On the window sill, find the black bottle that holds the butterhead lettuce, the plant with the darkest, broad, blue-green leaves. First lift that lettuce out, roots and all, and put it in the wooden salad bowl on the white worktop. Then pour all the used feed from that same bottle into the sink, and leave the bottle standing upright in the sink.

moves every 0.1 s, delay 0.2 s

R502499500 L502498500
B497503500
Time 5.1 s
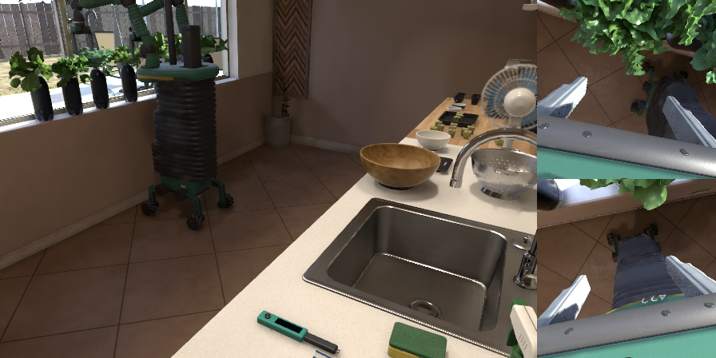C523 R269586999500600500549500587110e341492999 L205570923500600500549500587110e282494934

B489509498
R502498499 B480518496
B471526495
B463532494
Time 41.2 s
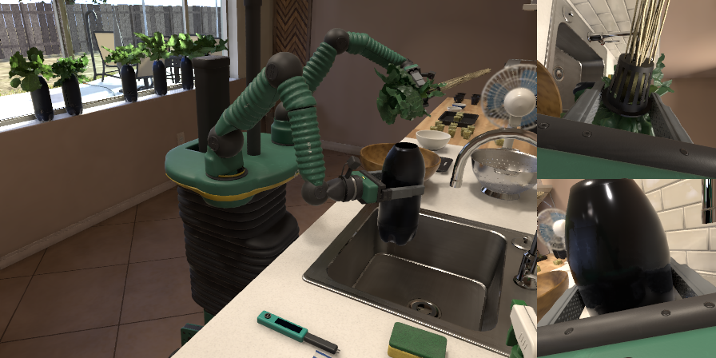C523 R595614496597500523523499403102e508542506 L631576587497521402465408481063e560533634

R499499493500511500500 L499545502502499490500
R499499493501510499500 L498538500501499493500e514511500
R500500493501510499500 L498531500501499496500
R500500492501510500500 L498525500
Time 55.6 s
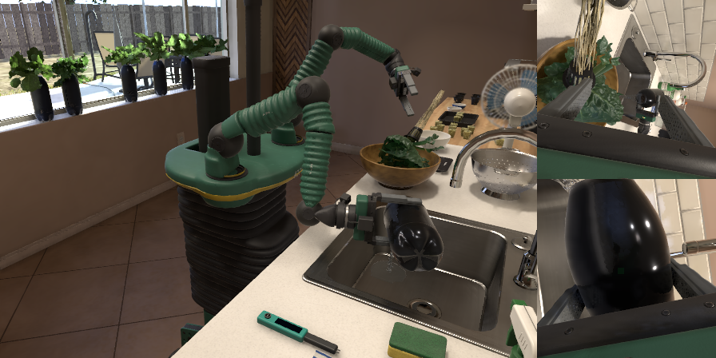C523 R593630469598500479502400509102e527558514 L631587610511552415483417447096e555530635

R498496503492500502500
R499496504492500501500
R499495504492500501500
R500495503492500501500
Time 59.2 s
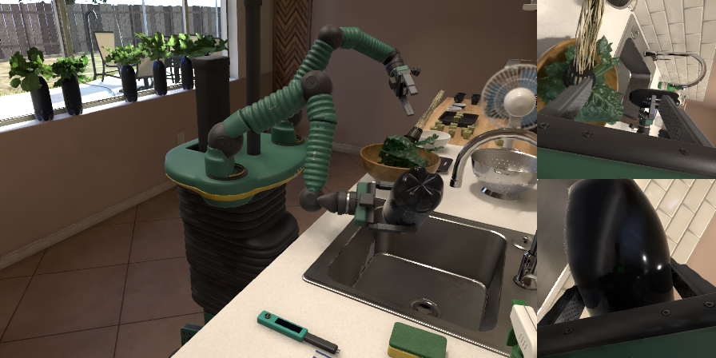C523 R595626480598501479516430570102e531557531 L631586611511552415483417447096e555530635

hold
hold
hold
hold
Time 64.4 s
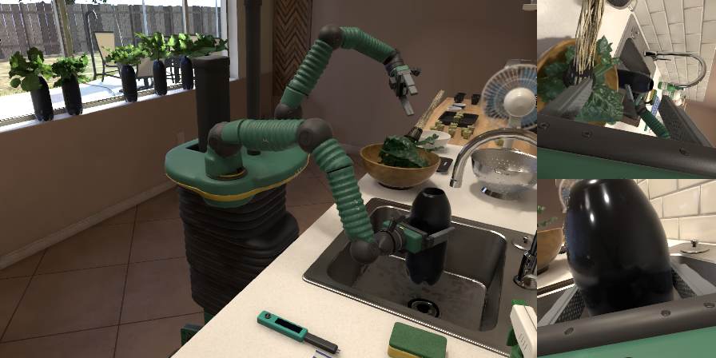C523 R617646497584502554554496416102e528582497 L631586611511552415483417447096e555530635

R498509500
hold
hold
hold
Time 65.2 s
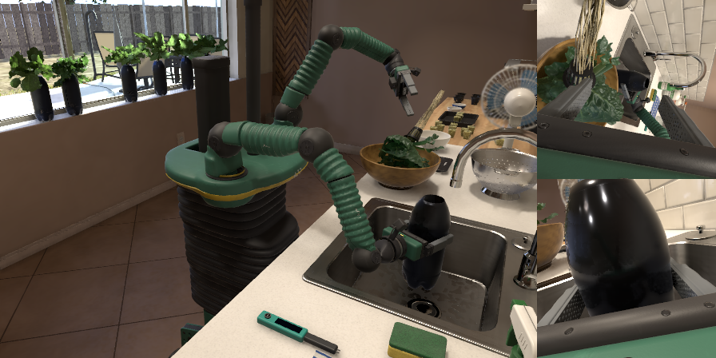C523 R617651498583502555555500417102e529588496 L631586611511552415483417447096e555530635

R498501500
R498503500
R499503499
R499503499
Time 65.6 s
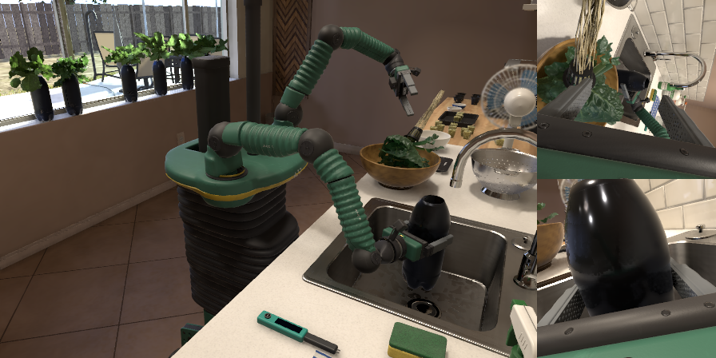C523 R617652498583502555555500417102e529588496 L631586611511552415483417447096e555530635

R498503500
R498502500
R499503500
R499498500
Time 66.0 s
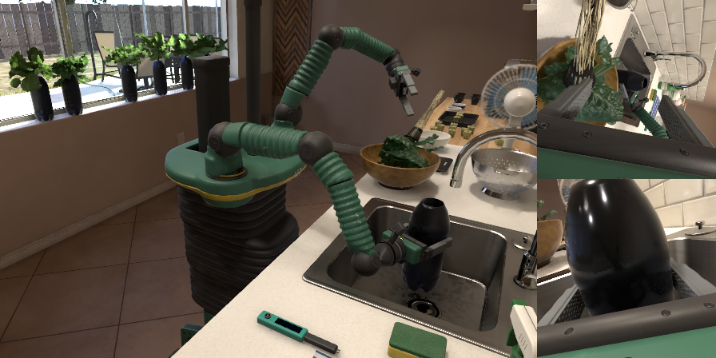C523 R617654498583501555555500417102e529590496 L631586611511552415483417447096e555530635

hold
hold
hold
hold
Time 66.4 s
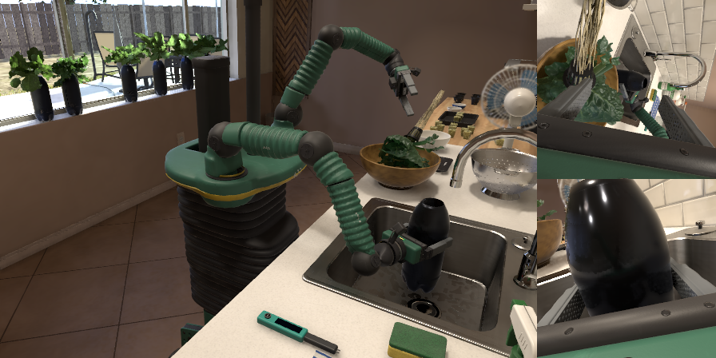C523 R617654498583502555555500417102e529590496 L631587611511552415483417447096e555530635

hold
hold
hold
hold
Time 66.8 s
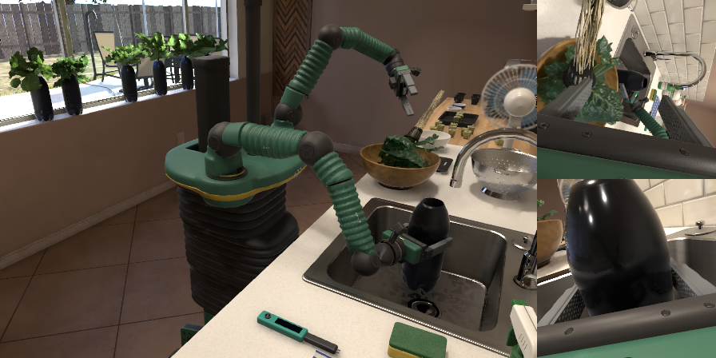C523 R617654498583502555555500417102e529590496 L631586611511552415483417447096e555530635

hold
hold
hold
hold
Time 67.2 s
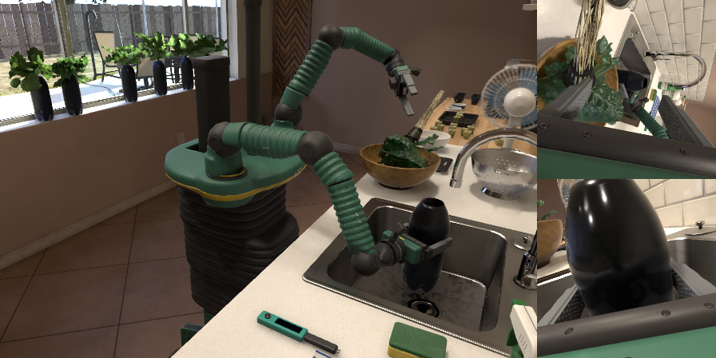C523 R617654498583502555555500417102e529590496 L631586611511552415483417447096e555530635

R499498500500500499510
hold
hold
hold
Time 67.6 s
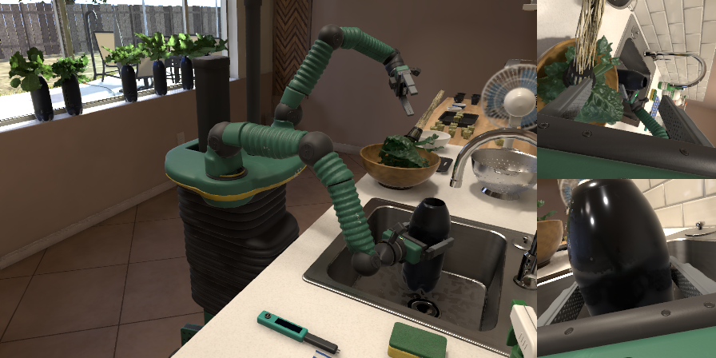C523 R617654498583501555555500417110e529590496 L631586611511552415483417447096e555530635

hold
hold
hold
hold
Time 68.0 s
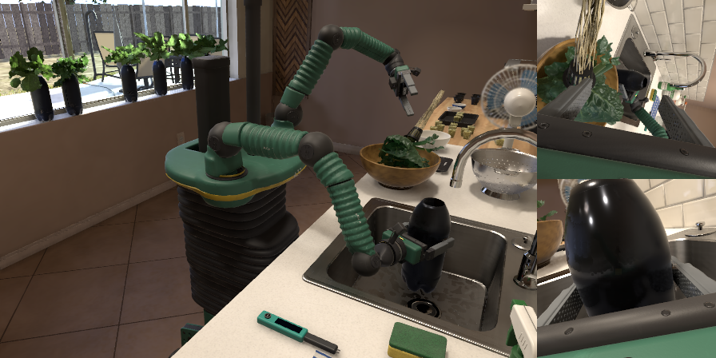C523 R617654498583501555555500417110e529590496 L631586611511552415483417447096e555530635

hold
hold
hold
R496499498
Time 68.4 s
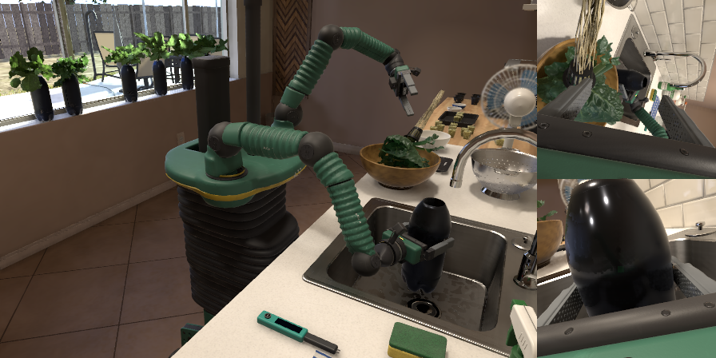C523 R617654498583501555555500417110e529590496 L631586611511552415483417447096e555530635

R493499496
R492498495
R492498495
R492499496500500501500
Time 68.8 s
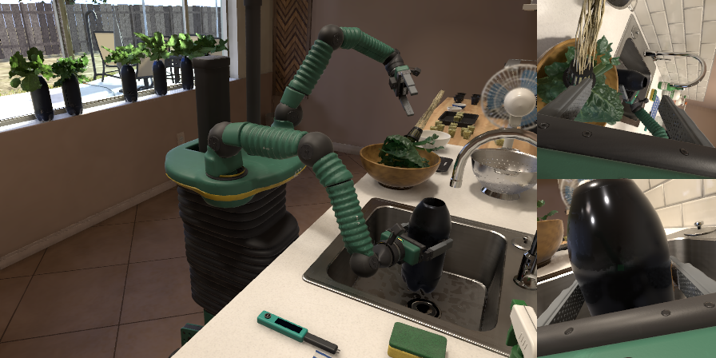C523 R616654497583501555555500417110e528590495 L631586611511552415483417447096e555530635

R492499496
R492498495
R492498495
R490497494
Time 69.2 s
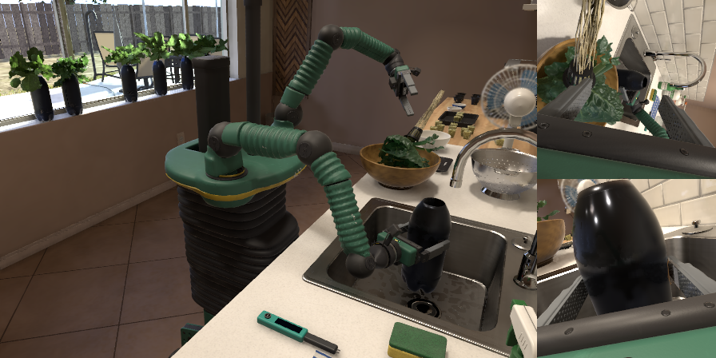C523 R613654495583502555555500417110e527589494 L631586611511552415483417447096e555530635

R487497492
R484495490
R482492489
R483483491
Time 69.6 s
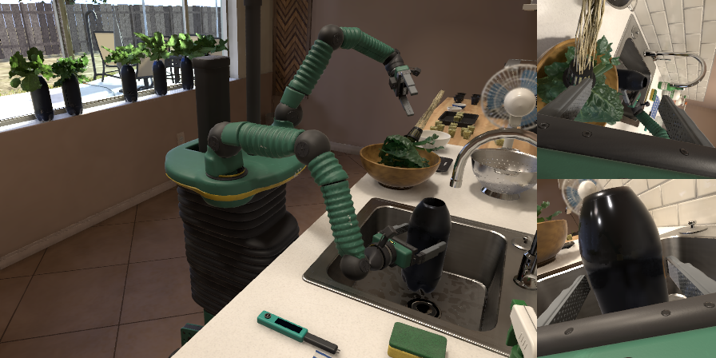C523 R608653492583502555555500416110e526588493 L631586611511552415483417447096e555530635

R486473494
R488462498
R489454500
R490451500
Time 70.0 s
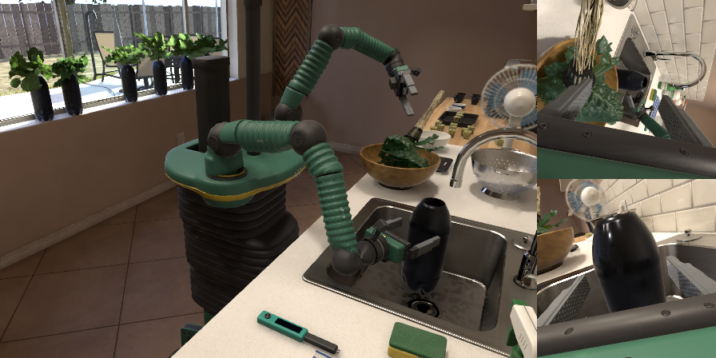C523 R602645489584502555555500416110e523582491 L631586610511552415483417447096e555530635

R489451501
R483454505
R475458510
R467462515
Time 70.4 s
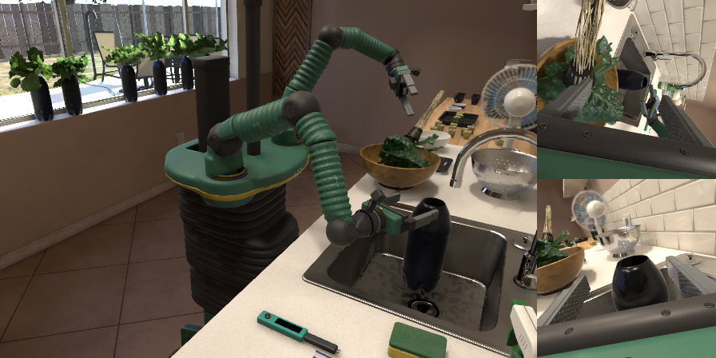C523 R598625489584502554554500416110e519564495 L631586610511552415483417447096e555530635

R463466518
R462469519
R463472519
R471478515
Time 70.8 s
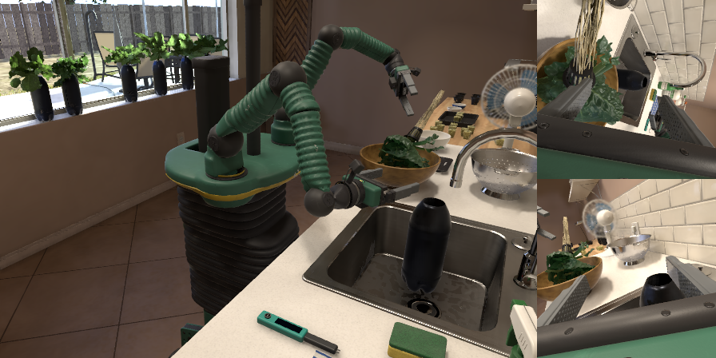C523 R584610496584502554554500416110e510548502 L631586611511552415483417447096e555530635

R480485510
R490492504
R496497501
hold
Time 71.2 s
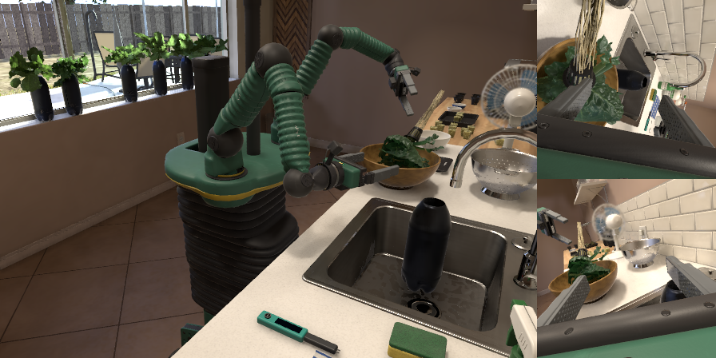C523 R573602502584502554554500416110e501537508 L631586611511552415482417447096e555530635

hold
hold
hold
hold
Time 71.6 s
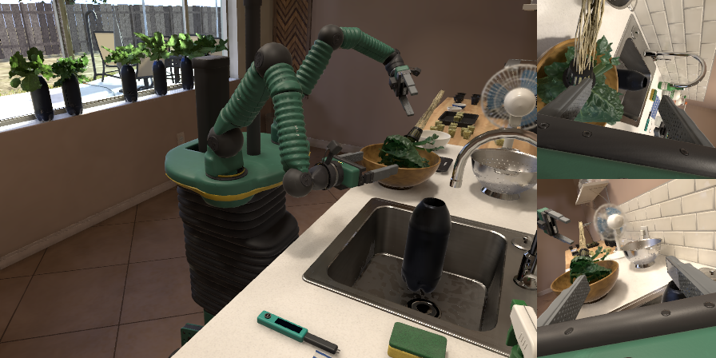C523 R573601502583502555555500417110e501537508 L631586610511552415483417447096e555530635

hold
hold
hold
hold
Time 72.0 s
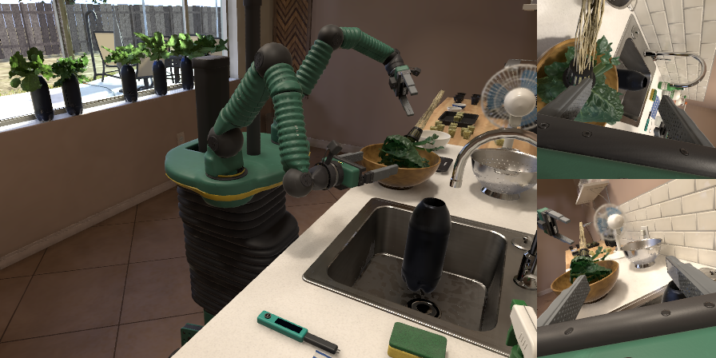C523 R573601502583502555555500417110e501537508 L631586611511552415483417447096e555530635

hold
hold
hold
hold
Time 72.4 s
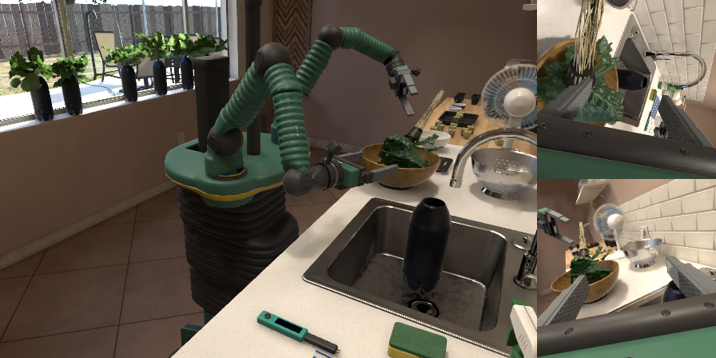C523 R573601502583502555555500417110e501537508 L631586611511552415483417447096e555530635

hold
hold
hold
hold
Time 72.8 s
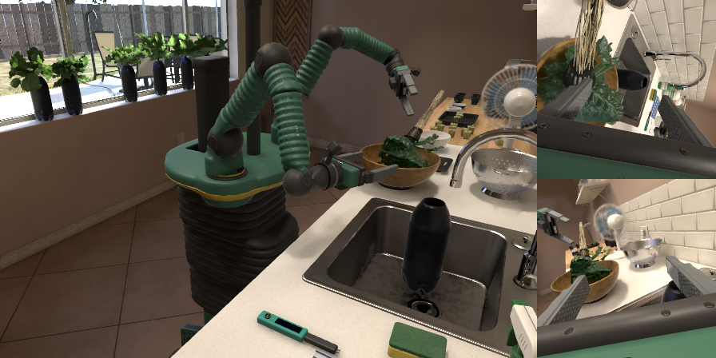C523 R573601502583502555555500417110e501537508 L631586611511552415483417447096e555530635

done
